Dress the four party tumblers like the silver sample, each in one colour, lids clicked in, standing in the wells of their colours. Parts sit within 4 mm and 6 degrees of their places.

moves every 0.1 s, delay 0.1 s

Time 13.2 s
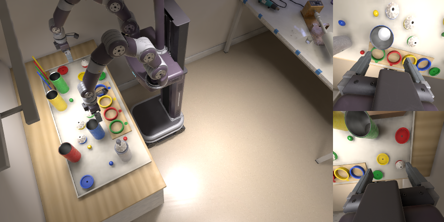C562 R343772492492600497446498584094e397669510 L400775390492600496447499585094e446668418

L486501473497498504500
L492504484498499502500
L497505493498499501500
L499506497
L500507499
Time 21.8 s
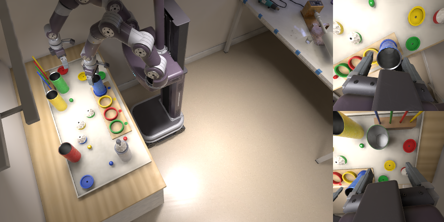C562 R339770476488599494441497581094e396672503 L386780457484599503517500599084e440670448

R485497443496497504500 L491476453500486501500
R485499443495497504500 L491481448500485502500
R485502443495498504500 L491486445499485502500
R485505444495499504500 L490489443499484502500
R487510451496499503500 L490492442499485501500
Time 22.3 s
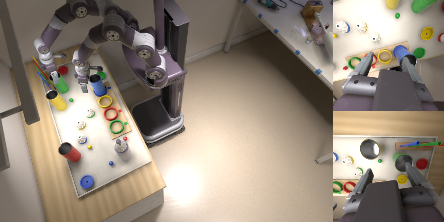C562 R331770446483598488437498577094e391682489 L381769433482598499493499600084e444666437

R489513459496499503500 L490494442499485502510
R493514473 L490496443499486502500
R497514486498500502500 L490497443498486502500
R499513495498500501500 L490498442498487502500
R500511500 L490500442498488502500
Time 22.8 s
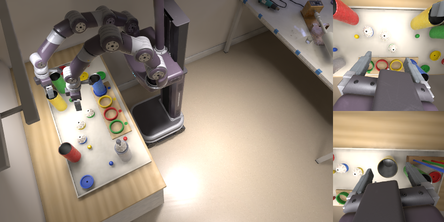C562 R326777428479596483436499577094e387695479 L376766403480598494468499595094e441669425

R500506501 L490502443498488502500
R501502501 L489504443498489502500
L490505442498490502500
L490507443498490502500
L490509443498491502500
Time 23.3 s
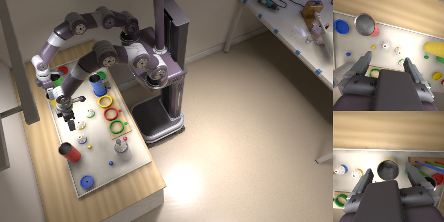C562 R326780428479596482436500577094e386696479 L370767373479597488450500586094e435678411

L490512445498492502500
L491515450498493502500
L492517458498494502500
L495516472498496501500
L498514486499498501500
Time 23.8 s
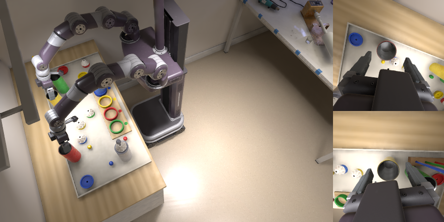C562 R326780427479596482436500577094e386696479 L365774346479596484438500579094e429695396

L500511496499499501500
L500509500
L500505501
L500502501
L501501501
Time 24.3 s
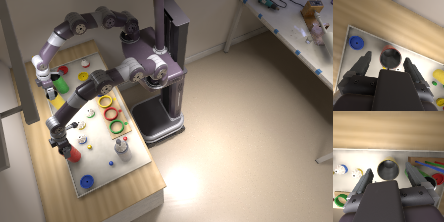C562 R326780428479596482436500577094e386696479 L365780342479596483437500577094e428701394

hold
hold
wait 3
L500498502
R500499502
hold
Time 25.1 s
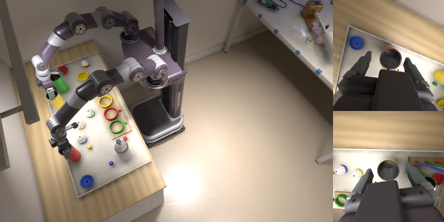C562 R326780428479596482436500577094e386696479 L365780342478596483437500577094e428701394

hold
hold
L498506505
L496514508
L497522506
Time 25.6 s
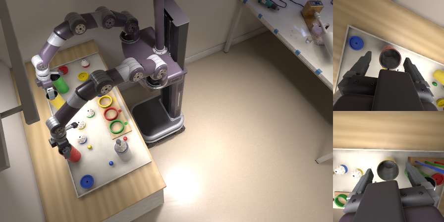C562 R325780428479596482436500577094e386696479 L364781343478596482437500577094e428701394

L499525502
L501523501
L501518501
L501512502
L501507502
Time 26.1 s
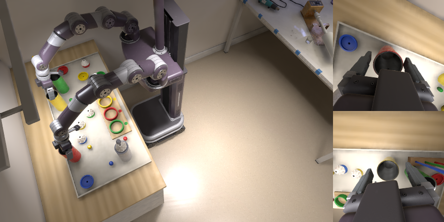C562 R325780428479596482436500577094e386696479 L363793344479596483437500577094e425708393

L501503501
hold
hold
hold
R501499501 L501498501500500500460
L501498501500500500460
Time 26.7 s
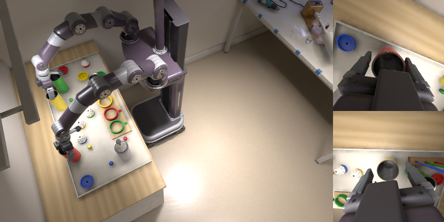C562 R325780428479596482436500577094e386696479 L363795344478596483437500577094e425709393

L501499501500500500460
L501499501500500500490
L501492502500500500490
L502480503500500500490
L505467508
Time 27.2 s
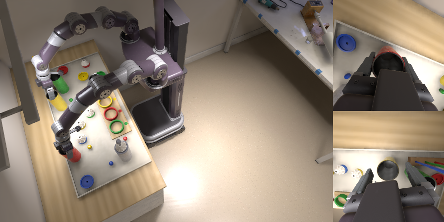C562 R325780428479596482436500577094e386696479 L363795344479596483437500577073e425709393

L511460517500501500500
L518461527500502500500
L523465536500503500500
L526471542500504499500
L528477544500504499500
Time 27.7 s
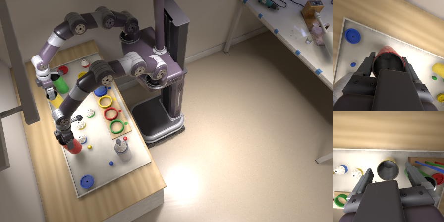C562 R326780428479596482436500577094e386696479 L370777354477596483439500579073e432689401

L529482545501504499500
L530485545501505499500
L531487546501506499500
L531491547500506499500
L531495548500507499500
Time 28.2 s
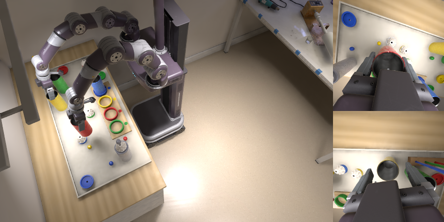C562 R325780428479596482436500577094e386696479 L384768377476596485445500584073e445671415

Re499503500 L531498548501508499500e521481522
L531502548501508500500
L531508547501509500500
L529514543501509499500
L525520537501508499500
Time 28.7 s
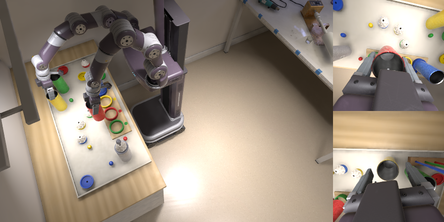C562 R325780428479596482436500577094e386697479 L400769401474596488457500590073e456662427

L519524528500506499500
L512524517500504499500
L506520510
L503515505500501500500
L501508502
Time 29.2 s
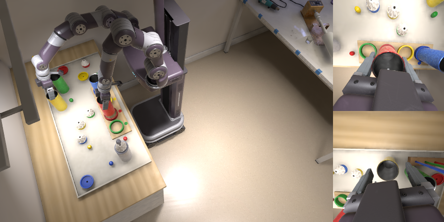C562 R325780428479596482436500577094e386697479 L408781413474596490466500594073e454664429

L501503501
hold
L501500501
hold
hold
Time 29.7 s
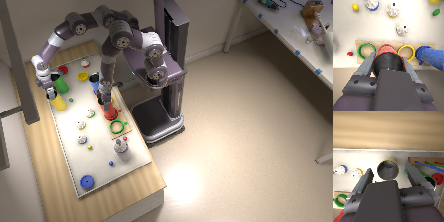C562 R325780428479596482436500577094e386697479 L408783413474596490466500594073e452666429

hold
R503507500 L503502501
R504515500 L504507501
R503523500 L503514501
R502526500 L501518501
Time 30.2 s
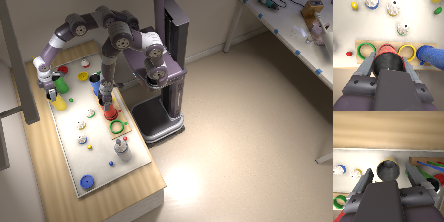C562 R326785428479596482436500577094e386698478 L408786413474596491466500594073e452667428

R501523500 L501517501
R501517501 L501512501
R501512501 L501506502
R501508501
R500504501
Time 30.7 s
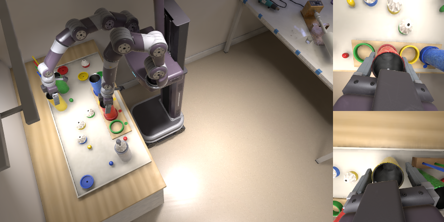C562 R326795428479596482436500577094e384704477 L408792413474596490466500594073e452674428

hold
hold
hold
R501499501500500500460 L502502502500500500510
R501499500500500500460
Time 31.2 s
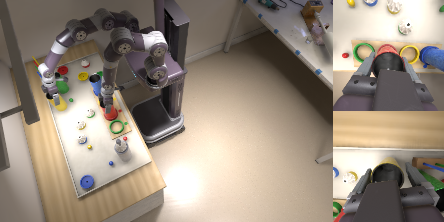C562 R326796428479596482436500577091e384705477 L408792413474596490466500594073e452675429

R501499500500500500460 L501501501
R501499501500500500490
R501497501500500500490 L501497501
R502486501499500501490 L501484501
R505472500499499502500 L500470500
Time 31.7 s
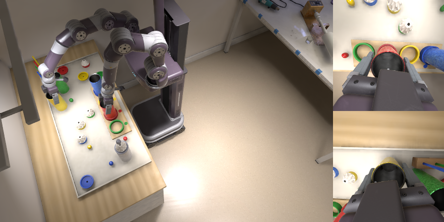C562 R326795428479596483436500577075e384705477 L408792413474596490466500594083e452675429

R514462501497497504500 L500467498500499500500
R525461501495495506500 L501472496500498500500
R536465501493492508500 L499477488500494500500
R545471501492491508500 L497482478500491500500
R551478502493489507500 L494487465499486500500
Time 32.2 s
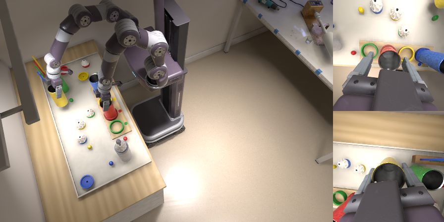C562 R338778428471591472429499571075e394687482 L408778409474596489461500592083e458665430

R554484503495488506500 L491492455498483501500
R556489503498487504500 L490497449498481501500
R556493504500486502500 L491501446498481501500
R558497504503485499500 L491505445497481502500
R558501504505485497500 L491507445497482502511
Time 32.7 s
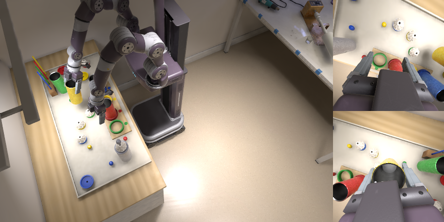C562 R366772430471587460416497554075e412672490 L403776385478596480435501576083e455668422

R557505505507485495500 L491510444497483502500
R554508505509485494500 L491511445497484501500
R549513505511486494500 L490513445496485501500
R541517505510487494500 L490514446496486502500
R528517504507491495500 L491516447497486502500
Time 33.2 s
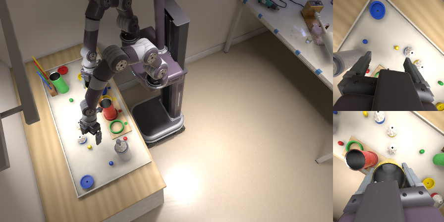C562 R393776433488594468405498530075e421669491 L398782356483594471416502554094e446678407

R516515503504495497500 L491516448497487502500
R507513502 L490518448496488502500
R503512502501499499500 L491519449496489502500
L491522450496489502500
R500501501 L491523452497489502500
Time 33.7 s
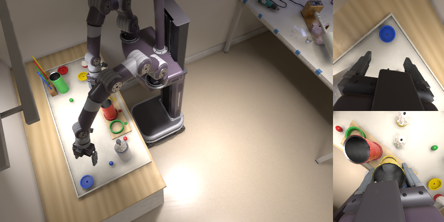C562 R399784433494596473403500523075e421673486 L393792329488593464406501534094e439696392

L492526455497490502500
L492527459497492501500
L495525471497495501500
L497521484497497501500
L499515494
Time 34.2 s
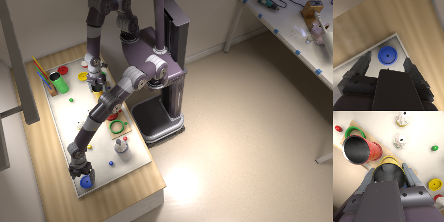C562 R398784433494596473403500523075e421673486 L389805308492591460402500520094e435722381

L499511499
Re499500500 Le497501496
L500502501
hold
hold
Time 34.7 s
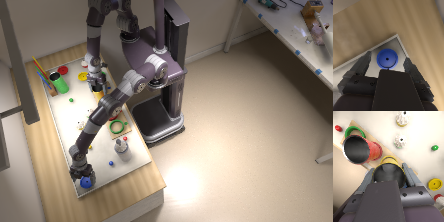C562 R398784433494596473403500523075e421673486 L389810307492591459402500519094e434727379

R503502501499500502500 L500499502
R504506501498500504500 L501503502500499500500
R503513501498500503500 L501511502
R502517501e496512491 L501517501
R501517502e496512492 L500517501
